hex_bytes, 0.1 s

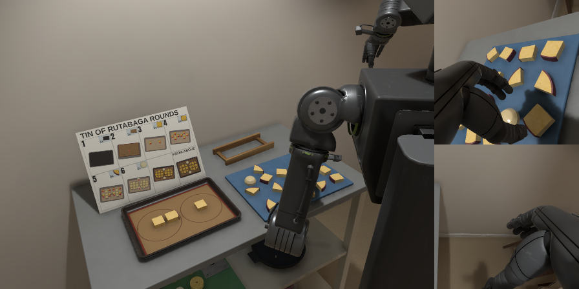R 494 352 1071, 0 100 0, 21 0 98, 81, tips 13 -10 103, 18 89 104, 3 90 105, -11 90 102, -24 88 86. L 287 677 900, 0 100 0, -21 0 -98, 44, tips 13 -11 104, 20 -68 105, 6 -68 106, -8 -34 55, -18 -33 50. Base. Camera 781, -3 51 86, 100 6 0

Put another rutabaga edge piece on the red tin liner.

8008008008008008000008008008008008008008008008008008008008008008007FB801815800800800721800800800800800800800800800800800800800800800800800800
